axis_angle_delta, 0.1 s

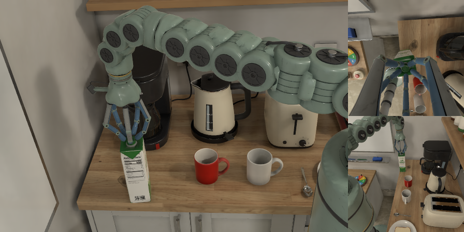R 630 251 249, 3 1 -100, -21 -98 -2, 27, tips 0 -18 190, 17 -5 191, 11 16 191, -12 17 191, -19 -6 190. Camera -218 705 1011, 65 -47 -60, -63 -77 -8

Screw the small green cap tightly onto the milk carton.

position: -0.3 -0.1 1.5; rotation: 0.43 -0.90 -0.01 3.1; gripper: 5.0; thumb: 0.0 -1.4 0.1; index: 1.4 -0.5 0.1; middle: 0.8 1.1 0.1; ring: -0.8 1.0 0.0; little: -1.3 -0.5 0.1
